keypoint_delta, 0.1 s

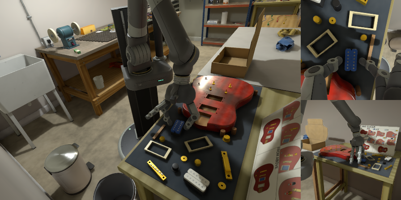R 60 484 502, -12 97 -22, -89 0 46, 49, tips 0 -37 175, 30 125 157, 0 35 178, -30 125 157. Base. Camera 1386, -7 58 81, 99 11 0

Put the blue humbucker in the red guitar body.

R503502500498501496490498501t500499500i500500500m500500500r500500500 B500500500
